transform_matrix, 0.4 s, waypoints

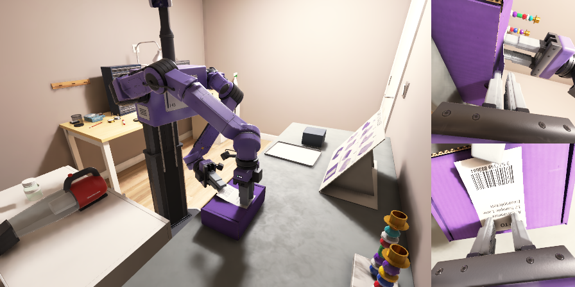R 630 -137 78, 4 1 -100, -22 97 0, 30. L 531 -155 82, 97 -21 -8, 9 2 100, 10. Base. Camera 977 -611 535, -66 64 -41, 70 71 -2
right matrix: -0.974 -0.225 0.036 0.630 -0.225 0.974 0.007 -0.137 -0.037 -0.001 -0.999 0.078; gripper: 0.030
left matrix: 0.206 0.088 0.975 0.531 0.978 0.018 -0.208 -0.155 -0.036 0.996 -0.083 0.082; gripper: 0.010
base: 0.000 0.000 0.000

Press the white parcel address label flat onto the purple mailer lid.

right matrix: -0.974 -0.225 0.031 0.629 -0.225 0.974 0.005 -0.138 -0.032 -0.002 -0.999 0.079
left matrix: 0.256 0.124 0.959 0.505 0.965 0.032 -0.262 -0.145 -0.063 0.992 -0.111 0.092
